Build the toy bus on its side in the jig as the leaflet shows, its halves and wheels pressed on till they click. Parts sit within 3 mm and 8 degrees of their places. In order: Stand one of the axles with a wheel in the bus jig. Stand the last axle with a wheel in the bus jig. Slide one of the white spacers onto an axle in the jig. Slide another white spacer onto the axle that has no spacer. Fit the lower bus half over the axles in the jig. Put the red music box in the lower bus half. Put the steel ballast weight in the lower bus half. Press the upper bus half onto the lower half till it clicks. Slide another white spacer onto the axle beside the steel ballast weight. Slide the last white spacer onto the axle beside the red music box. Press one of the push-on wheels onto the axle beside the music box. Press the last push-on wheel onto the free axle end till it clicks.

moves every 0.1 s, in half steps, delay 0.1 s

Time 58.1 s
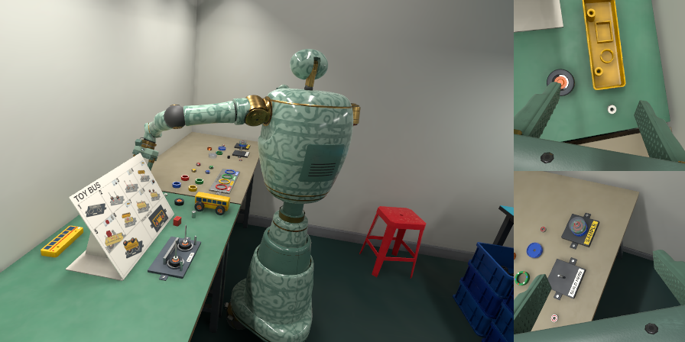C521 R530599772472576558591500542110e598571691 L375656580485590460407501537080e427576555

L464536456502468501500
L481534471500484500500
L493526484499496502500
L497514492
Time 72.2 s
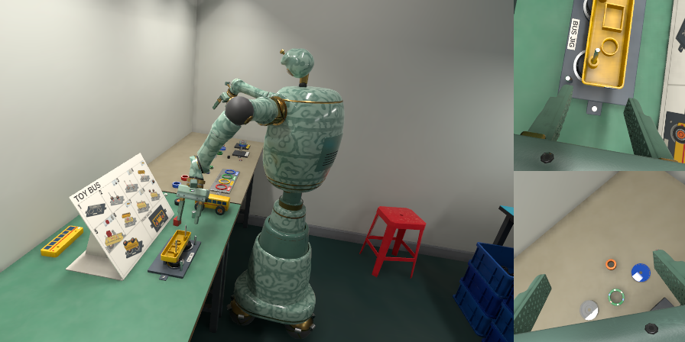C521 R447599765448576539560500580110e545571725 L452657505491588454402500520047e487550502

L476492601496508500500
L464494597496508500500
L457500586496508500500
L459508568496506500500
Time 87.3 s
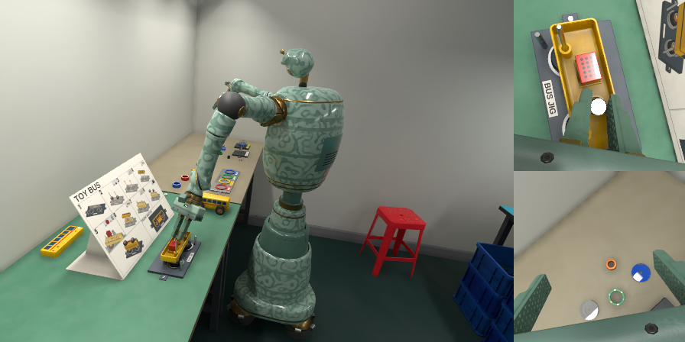C521 R447599765448576539560500580110e545571725 L447663480473586457415500552017e483546504

hold
hold
L502502500500498500510
hold
hold
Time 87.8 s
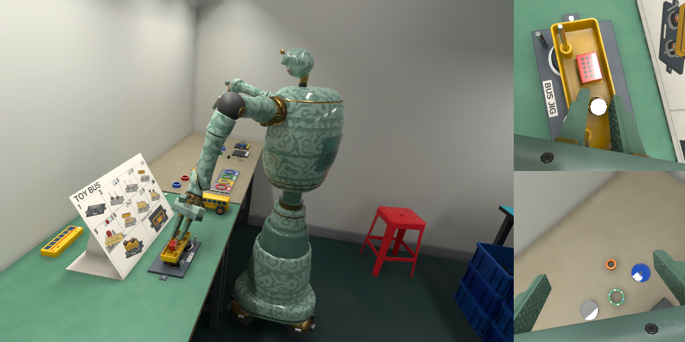C521 R447599765448576539560500580110e545571725 L447663480473586456414500552027e483546504

hold
L500488500
L500468500
L498448506502496498500
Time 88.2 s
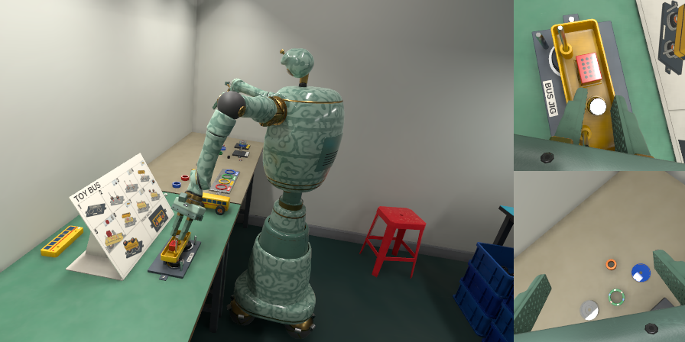C521 R447599765448576539560500580110e545571725 L447660480473586456414500552027e484544504

L495432516506486498500
L487424525508478496500e505434522
L483424531510472496500
L481424537512468496511
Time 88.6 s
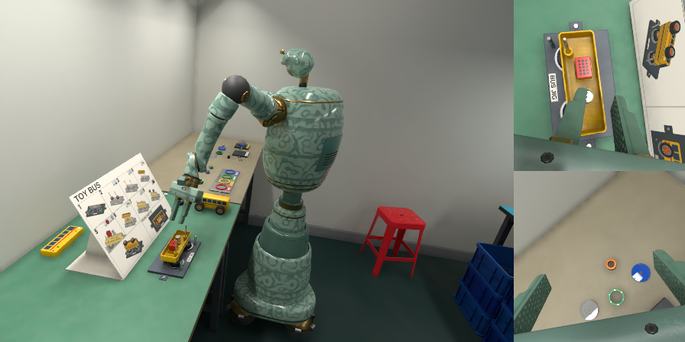C521 R447599765448576539560500580110e545572725 L445644485482589458407500538027e485529509

L482424539514468495500e495440536
L482426539514468495513e507450528
L482426539514468497500e513458522
L482424539514466497514e517462517
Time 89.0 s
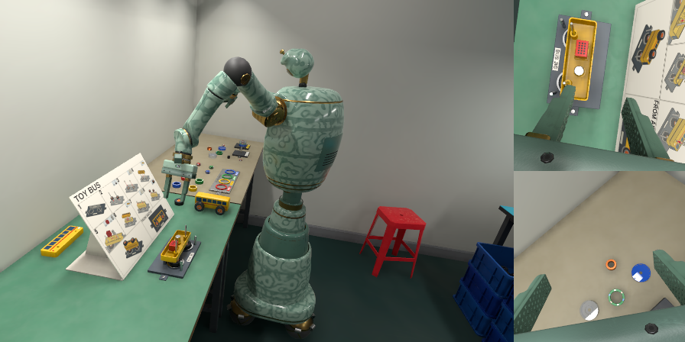C521 R447599765448576539560500580110e545571725 L440627494494593464401500514051e486517516

L482424539514466497500
L480424539516468499511
L480424539516468501500
L480424539514466501504
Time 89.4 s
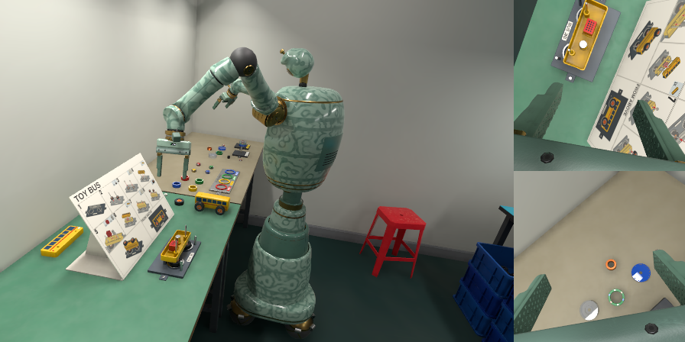C521 R447599765448576539560500580110e545571725 L436610503503597474401500489076e490510520

L480424539514466501500e516490503
L479428535512468502500e524504487
L483438529510472504500e519510481
L487452523510478502500e511510486
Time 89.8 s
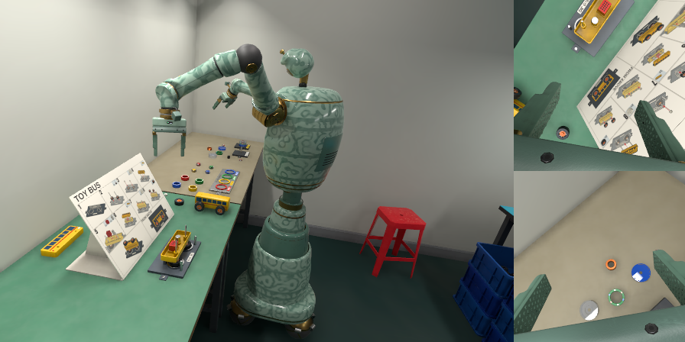C521 R447599765448576539560500580110e545571725 L431595512506599484406500466080e494510519

L491466516508486502500e506506492
L494480510504492502500e504504496
hold
hold
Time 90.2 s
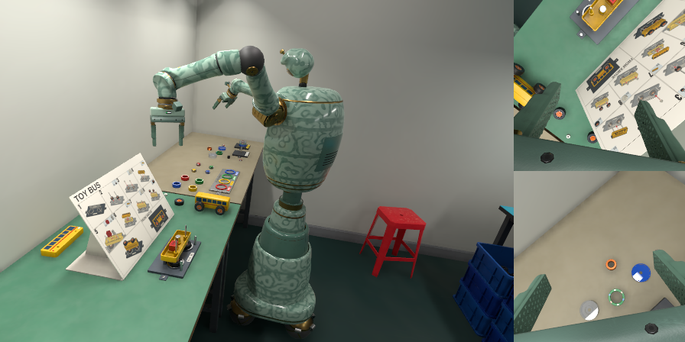C521 R447599765448576539560500580110e545571725 L430590514506599488409501459080e495510518

hold
B499501499
B498503498
B495506495
B493510492
